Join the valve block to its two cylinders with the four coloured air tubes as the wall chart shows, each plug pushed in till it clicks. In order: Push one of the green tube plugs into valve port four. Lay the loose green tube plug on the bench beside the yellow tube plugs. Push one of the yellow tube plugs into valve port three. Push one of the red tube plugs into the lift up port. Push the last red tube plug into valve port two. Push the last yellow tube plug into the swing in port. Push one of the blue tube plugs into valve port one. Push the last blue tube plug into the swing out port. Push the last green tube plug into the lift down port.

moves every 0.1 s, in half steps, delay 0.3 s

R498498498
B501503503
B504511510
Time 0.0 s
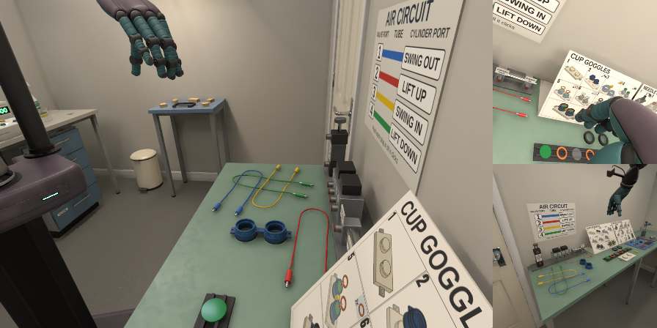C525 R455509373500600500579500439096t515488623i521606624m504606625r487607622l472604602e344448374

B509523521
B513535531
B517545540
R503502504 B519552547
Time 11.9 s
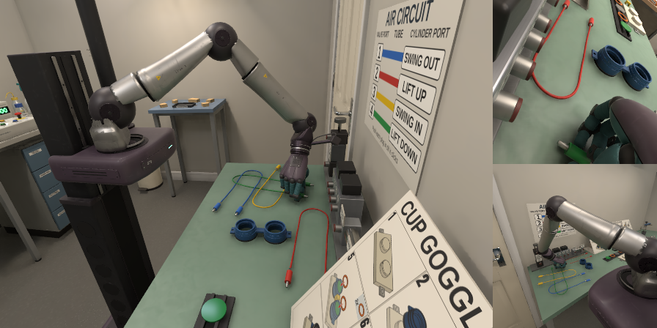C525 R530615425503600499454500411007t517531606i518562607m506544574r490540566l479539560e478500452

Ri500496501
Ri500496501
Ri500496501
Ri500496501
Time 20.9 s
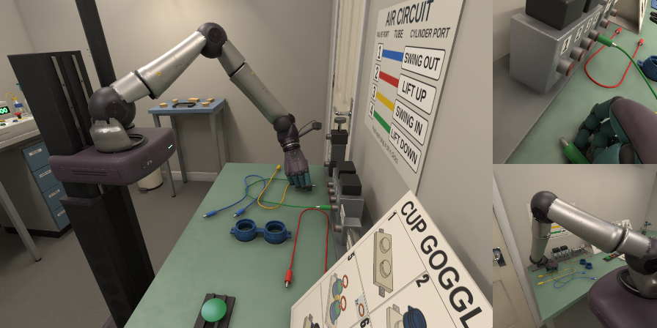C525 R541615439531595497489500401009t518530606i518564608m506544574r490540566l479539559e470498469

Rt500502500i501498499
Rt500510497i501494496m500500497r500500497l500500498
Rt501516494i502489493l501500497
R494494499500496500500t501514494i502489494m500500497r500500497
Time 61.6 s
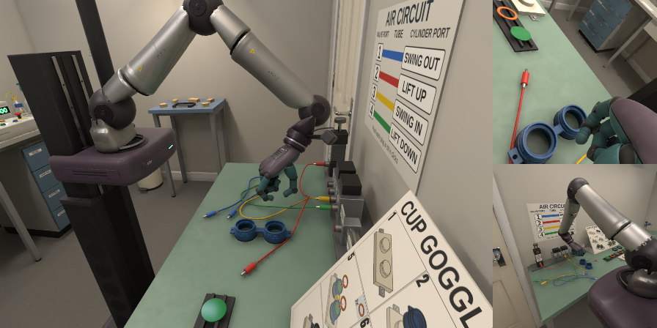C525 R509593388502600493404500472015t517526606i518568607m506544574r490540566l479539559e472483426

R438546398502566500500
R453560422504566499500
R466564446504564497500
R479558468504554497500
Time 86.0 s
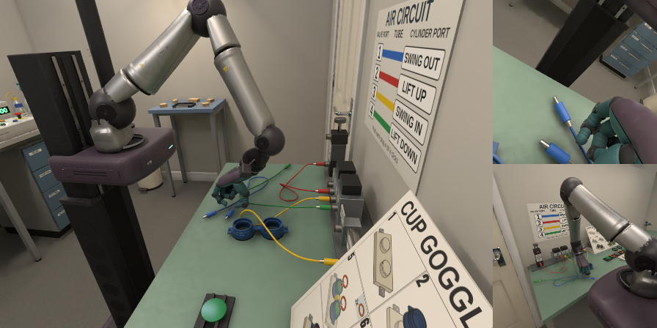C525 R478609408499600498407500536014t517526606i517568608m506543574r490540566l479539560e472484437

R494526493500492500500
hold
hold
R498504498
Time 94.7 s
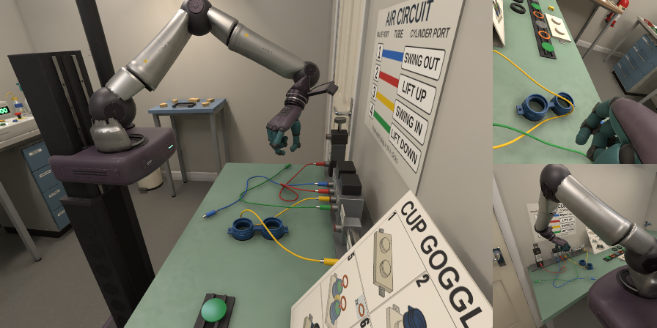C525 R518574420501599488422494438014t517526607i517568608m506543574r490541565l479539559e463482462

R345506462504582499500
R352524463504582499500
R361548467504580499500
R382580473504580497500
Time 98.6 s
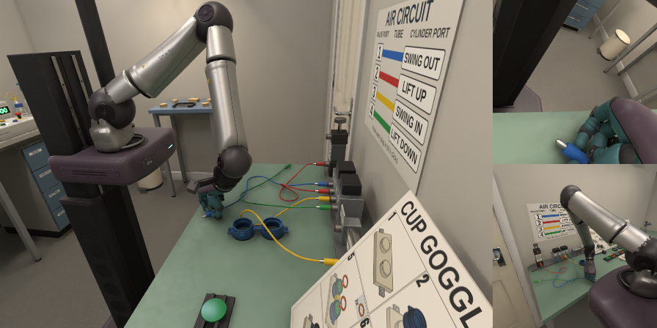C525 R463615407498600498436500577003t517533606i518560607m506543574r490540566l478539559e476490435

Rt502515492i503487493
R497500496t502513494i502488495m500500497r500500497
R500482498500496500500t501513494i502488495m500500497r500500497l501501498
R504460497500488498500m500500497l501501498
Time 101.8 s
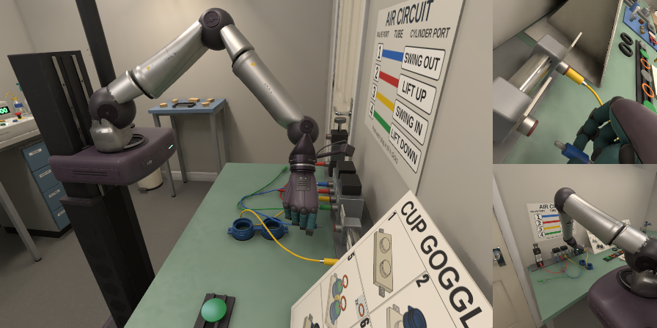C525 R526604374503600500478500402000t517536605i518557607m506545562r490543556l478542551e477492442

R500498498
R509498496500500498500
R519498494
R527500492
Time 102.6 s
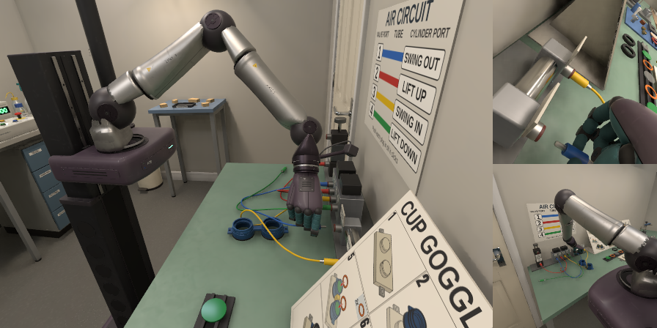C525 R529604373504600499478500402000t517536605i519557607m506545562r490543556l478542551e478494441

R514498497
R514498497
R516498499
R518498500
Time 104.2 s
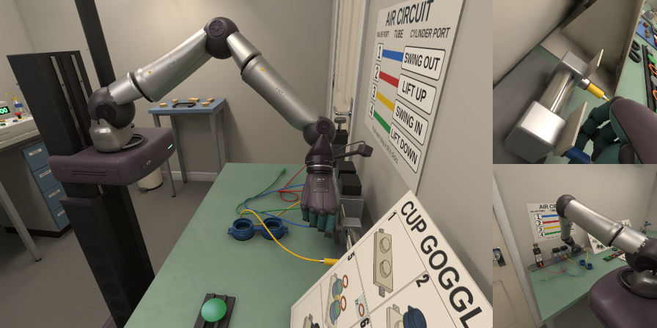C525 R536604372504600499477500403000t516536606i519557607m506545562r490543556l478542551e480498439

R483472506t500491500i499509499m500499503r500499502l500499501
R478456515500496500500i499509500m500499506r500497503l500500503
R477454548500484500500t501495501i499506501r500499505l500499504e465448528
R476462582500472502500m500500506r500499503l501497504
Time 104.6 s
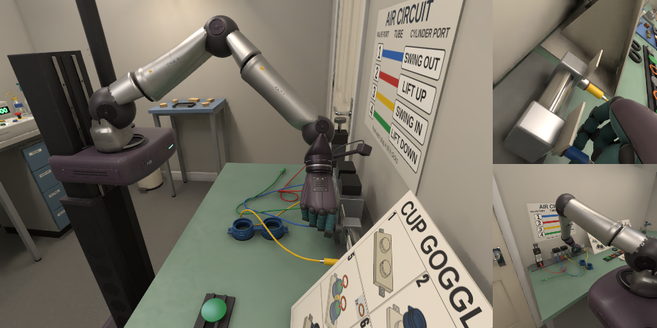C525 R536604372505600499478500402004t516533606i518560607m506545562r490543556l478542551e480496439

R476476615500462502500m500500506r500501505l501498505
R476486633500456502500i500499500m500500505r500499505
R476494642500454500500r500499505
R477498646500454500500m500500502l500500502
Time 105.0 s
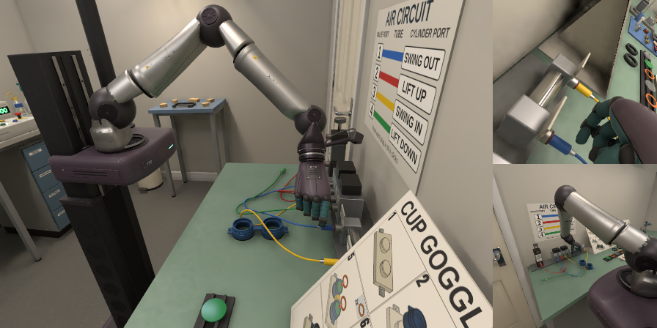C525 R533597377505600499484500401015t516526607i517568608m506544568r490541560l478540555e475489443

R477498646500454500500
R477500646500454502500
R477498646500454502500
R477500646500454500500e440480557
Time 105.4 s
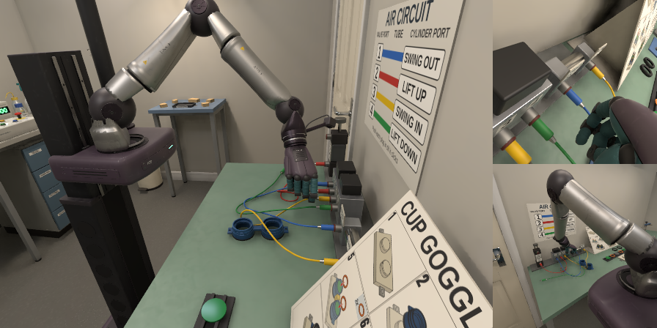C525 R530596399504600500508500400015t517526607i517567608m506544573r490540566l479539559e466483456

R477500648500454500500e439482553
R477500648500452500500e441486551
R477502648500452500500
R477506646500454502500
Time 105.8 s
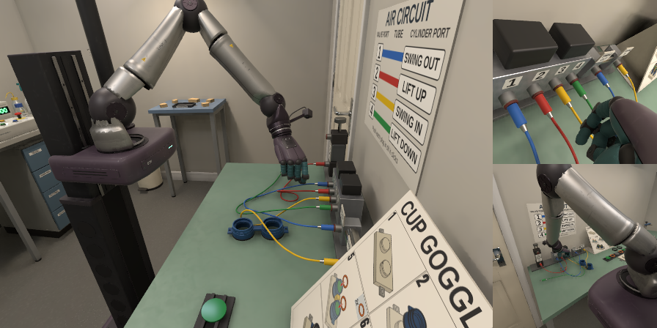C525 R526596422503600501533500405015t517526607i517567608m506544574r490540566l478539560e457479467

R477516637500454502500
R480528622500454500500
R485544595500454500500
R490554569500454500500
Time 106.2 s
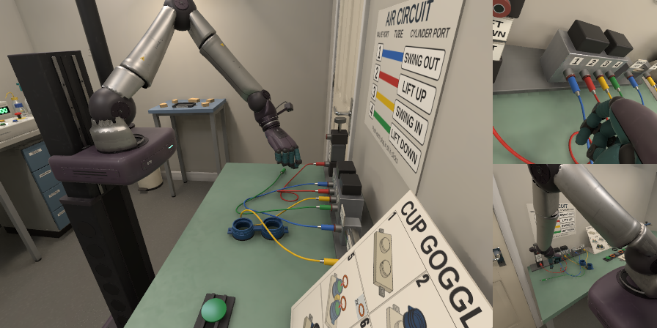C525 R523596445503600501556499417015t517526607i517567608m506544574r490540566l478539560e448477475

R494554542500462500500
R498544521502472500500
R498528509502484500500
hold
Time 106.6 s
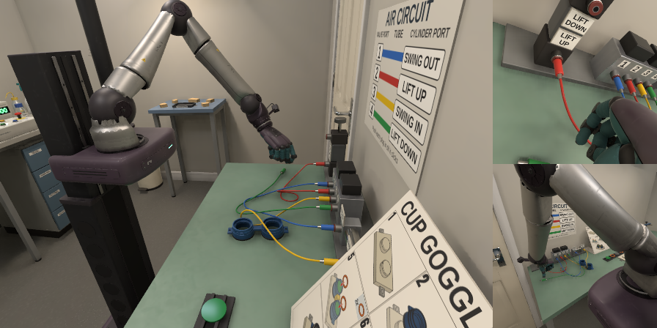C525 R521602462502600501574499433015t517526607i517567608m506544574r490540566l478539560e443481483

hold
hold
hold
R504508499500492500500
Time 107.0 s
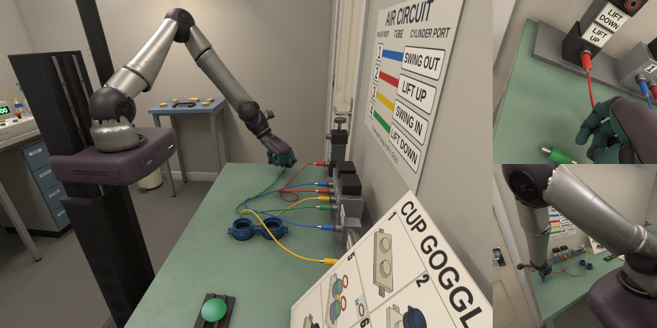C525 R521608465502600502582500443015t517526607i517567608m506544574r490540566l478539560e444486487

R508520500500484500500
R511530502500478500500
R506534501500478500500
R502530500
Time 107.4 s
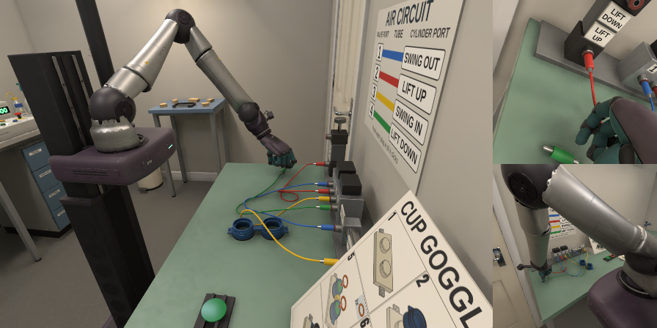C525 R521609465502600502583500444015t517526607i517567608m506544574r490540566l478539560e444486487

R500524498
R498514498
hold
hold
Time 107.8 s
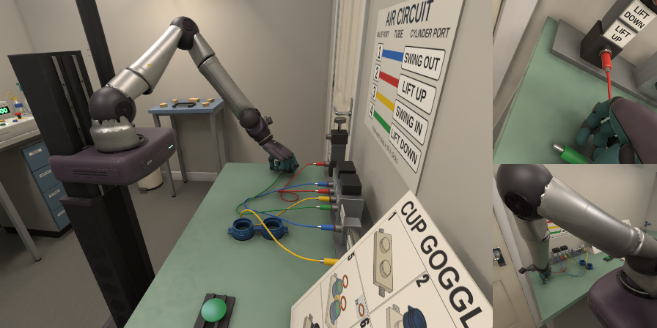C525 R523614466501600502588500453015t517526607i517567608m506544574r490540566l478539560e446491490

hold
Rt501505500i501496501
hold
Ri500496501
Ri500496500
Rt500502500i500496500
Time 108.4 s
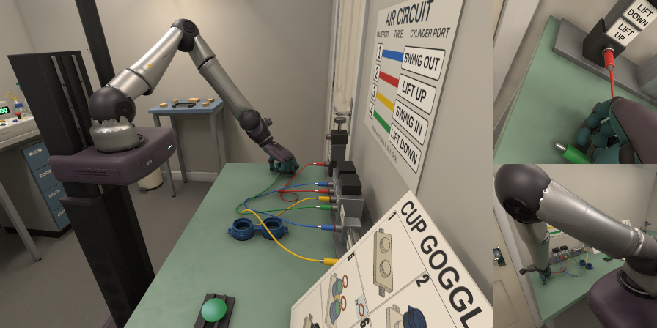C525 R523615466501600502589500454014t517526606i518567607m506544574r490540566l478539560e446493491

Rt500498501i500496501
Rt500496500i500496501
Ri500496501
Ri501496500
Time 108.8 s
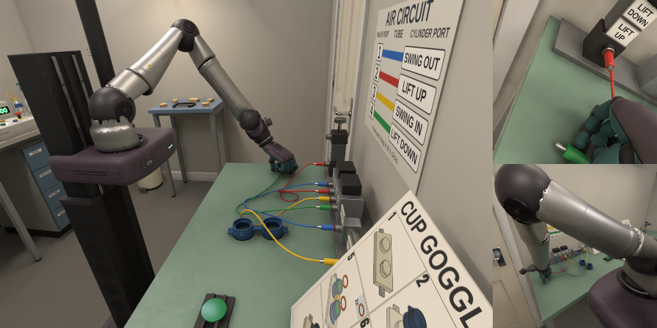C525 R523615466501600502589500454007t518531606i518561607m506544574r490540566l478539560e446493491

R496504501i501496501
Ri501496501
R496504501i500496501
Ri500499501
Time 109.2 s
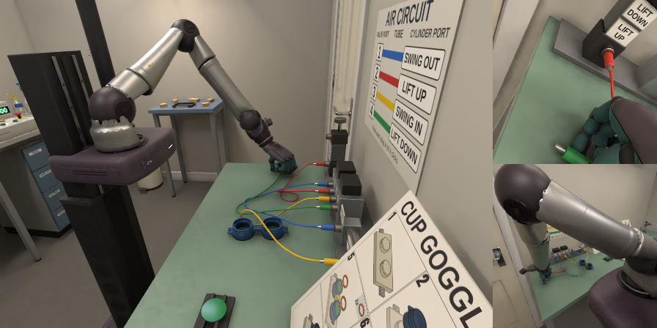C525 R523615465502600502589500454008t518528606i519557607m506544574r490540566l478539560e446493491

Rt500506499i500497498m500500499r500500499l500500499
Rt501512496i502492495m500500497r500500497l501500497
Rt501516494i502488492
R496492499m500500497r500500497
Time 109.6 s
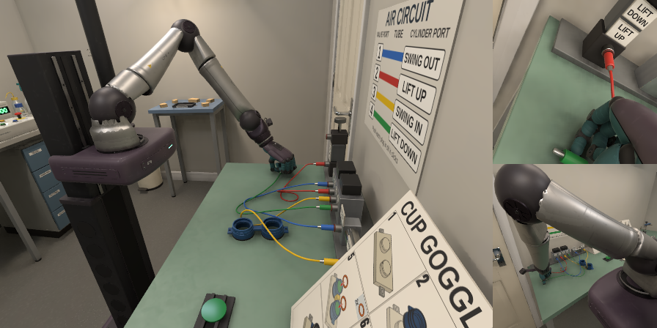C525 R523615466502600502589500454006t517527606i519553607m506544574r490540566l478539560e446493491

R498470498500504500500t502513494i498486492m500500497r500500497l501500497
R495444497500520500500m500500497
R493416497500544500500t503512493i503483489m500500497r500500497
R495402495500566500500m500500497r500500497l500500498e488422441
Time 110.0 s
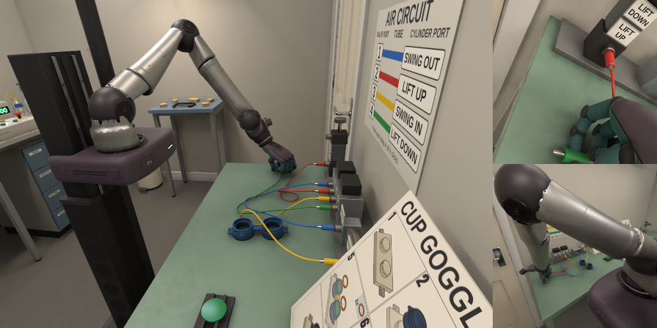C525 R523615466501600502589500454001t516533606i521554607m506544571r490540563l479539557e446493491

R502394491500578500500e492434442
R514394487500584500500i504484489m500500497r500501497l500501498
R525398483500586500500
R537402480500586502500m500500497l500501499
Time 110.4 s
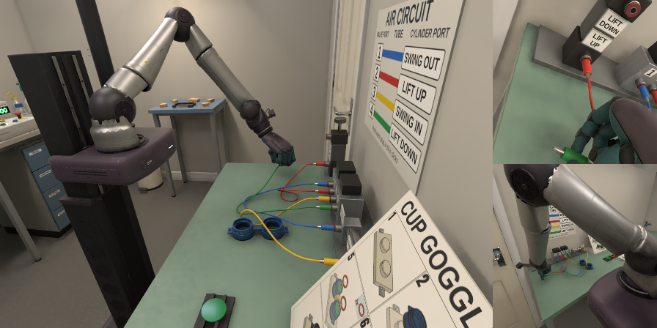C525 R523605465502600502579500439001t518533607i519554608m506544568r490540560l479539554e444483485

R545406479500586502500
R550408476502586502500t501512492m500501498r499501499l500501499
R556414472502586500500
R556440472500580500500
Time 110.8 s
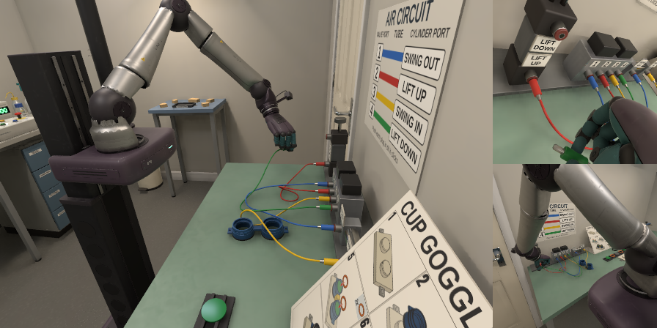C525 R526589463503600501544499410001t518533607i519554608m507544564r491541557l479540552e445478478

R556484476500574500500r500502499l500501499
R551516481500558502500
R544526487
R533520489500518500500
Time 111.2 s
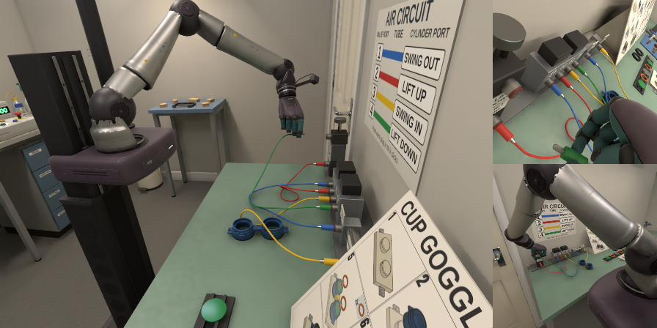C525 R535576459504600500500500400001t518533607i519554608m507545563r490541557l478541551e453482475

hold
hold
hold
hold
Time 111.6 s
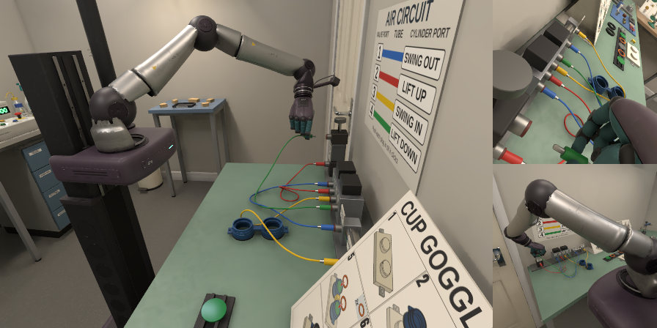C525 R543578457503600499475500403001t518533607i519554608m507545563r490543556l478542551e464494474

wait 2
R509496496502496498500
R521496492501494496500
R529496490501492494500
R529496490499492494500
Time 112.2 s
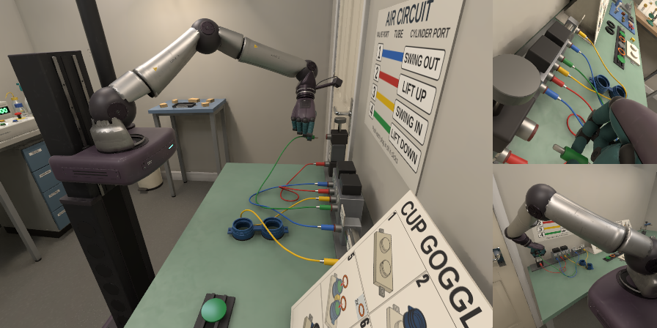C525 R544579456503600499474500404001t518533607i519554608m507545563r490543556l478542551e465495473

R523496493
R517498494
R513498495
R513498495
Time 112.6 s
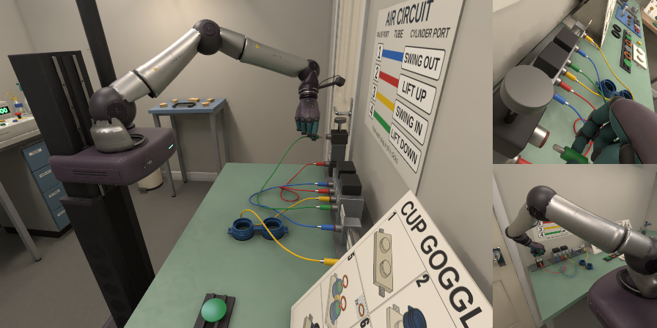C525 R548579455505600499477500403001t518533607i519554608m507545563r490543556l478542551e466496473

R514498497
R516498499
R518498498502500498500t500512493i504483488
R518498498
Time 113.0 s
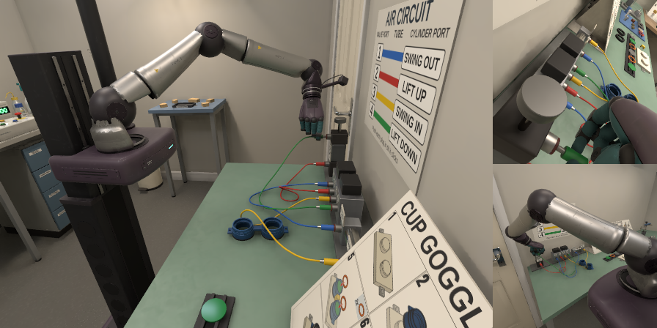C525 R551579455506600499478500402001t518534606i519554608m507545563r490543556l478542551e468498472

R518498498
R518498500
R516498501
hold
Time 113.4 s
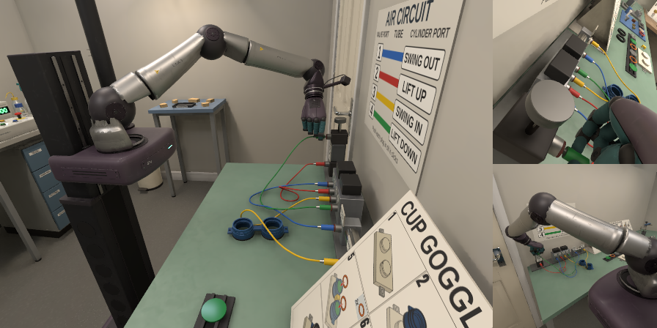C525 R552579454506600499478500402001t516534606i519555608m507545563r490543556l478542551e469500471

hold
hold
Rt504512492i504483489
hold
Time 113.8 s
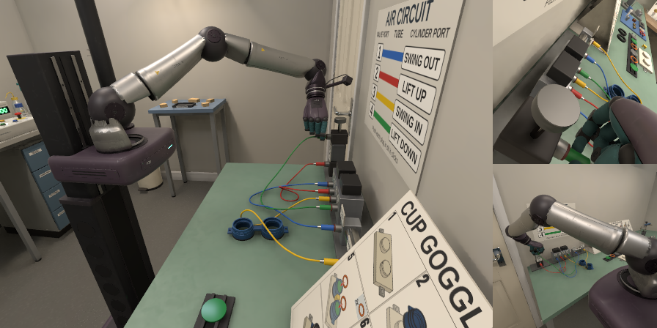C525 R554579454507600499478500403001t515534606i519555608m507545563r490543556l478542551e470501470

R508498500t503510494i503487492
R502498500t501503499i501495498
R496496499t500499500i500501500
R492494500t500496501i500502500
R488488500t500494500i500504499
R480472502t500490500i499512498m500499505r500498504l500498504
R466454505t501493500i499512498m500499506r500499504l500499503
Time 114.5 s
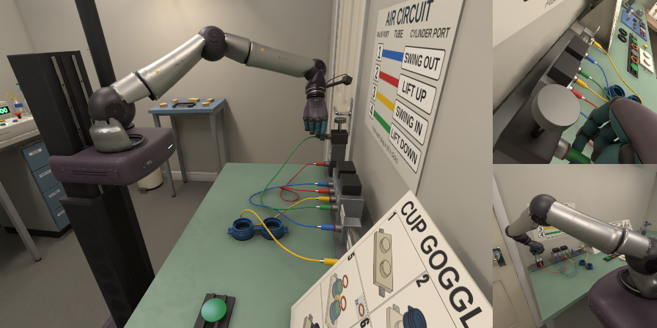C525 R554578454507600499478501402002t515534607i518557609m507545563r490543556l478542551e470500471

R439440510t502498500i499507500m500500506r500498507l501498506
R409434516i500501500m500500506l500500503
R389432518m500500505r500500504l500500503
R384434520i500499500m500499504r500500502l500500502
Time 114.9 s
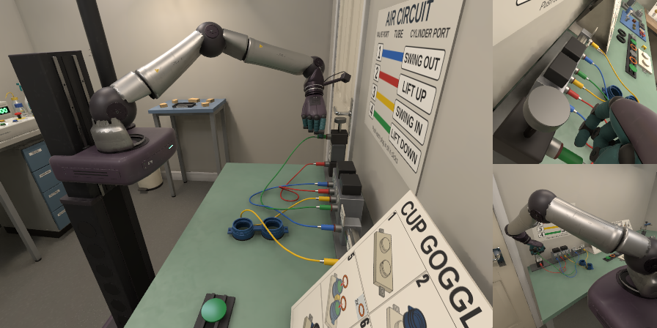C525 R552575455507600499478501402016t515525607i518567607m507544566r490541559l478541553e467497471

R391440518r500500502
R405450515m500500501
R425464511r500500502l500500501
R442480508
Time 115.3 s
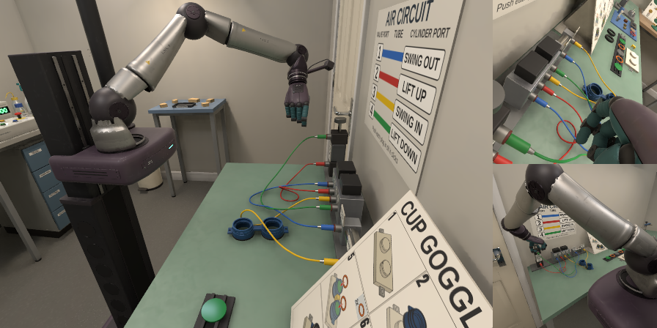C525 R537565458508600499478501402015t517526607i517568608m507544573r490541564l478540557e454482474

R462490506
R480496502l501499501
hold
hold
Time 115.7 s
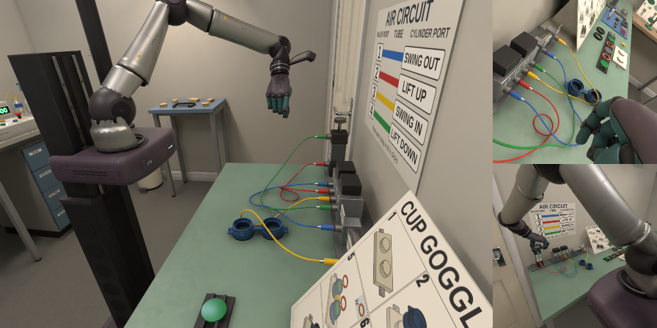C525 R524559460508600499478501402015t517526607i517568608m507544574r490541566l478540559e443473473

hold
hold
hold
hold
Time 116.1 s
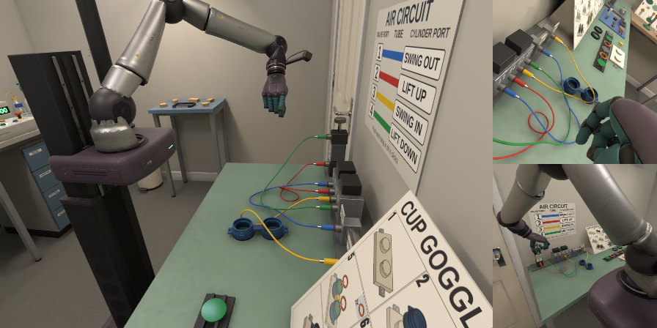C525 R522559461507600499478501402015t517526607i517568608m507544574r490541566l479539560e442472473

hold
hold
hold
hold
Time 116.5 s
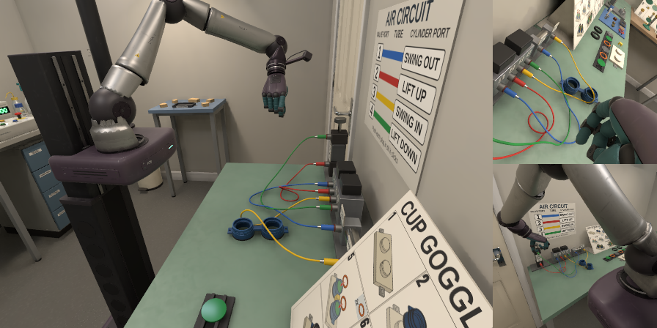C525 R522559461507600499478501402015t517526607i517568608m507544574r490541566l479539560e442472473

hold
hold
hold
hold
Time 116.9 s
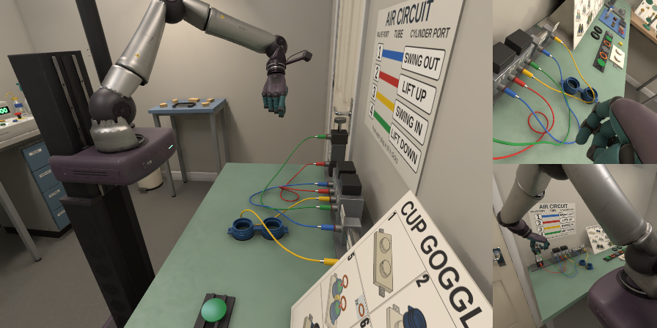C525 R522559461507600499478501402015t517526607i517568608m507544574r490541566l479539560e442472473

done
